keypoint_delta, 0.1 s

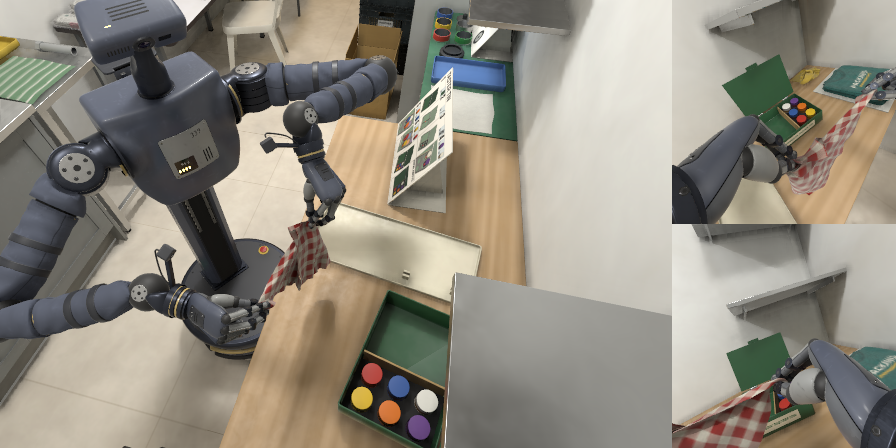R -144 703 310, 88 38 29, 43 -35 -83, 0, tips 16 39 125, 25 48 125, 6 48 126, -10 43 56, -22 42 51. L -47 688 511, -21 94 -27, -73 3 68, 0, tips 15 -37 125, 26 -46 124, 6 -47 125, -10 -43 56, -22 -41 51. Base. Camera 1002, 0 81 59, 100 0 0

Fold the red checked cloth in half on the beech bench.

R500500500498501503502498496t501525490i496490496m499489493r500500500l500500500 L500500500500501500500501500t504469485i494510495m499514492r500500500l501501501 B500500500
